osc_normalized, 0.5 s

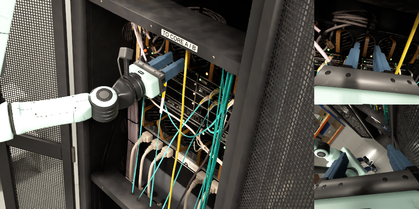R 255 -259 147, 26 70 -67, 79 -55 -27, 94. L 552 150 328, 98 0 20, 0 -100 0, 34. Camera -164 -535 828, 59 60 -54, 74 -67 6

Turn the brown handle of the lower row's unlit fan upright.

[0.000, 0.000, 0.000, 0.000, 0.000, 0.000, -1.00, -0.345, 0.181, -0.529, -0.003, 0.311, -0.002, 0.28]
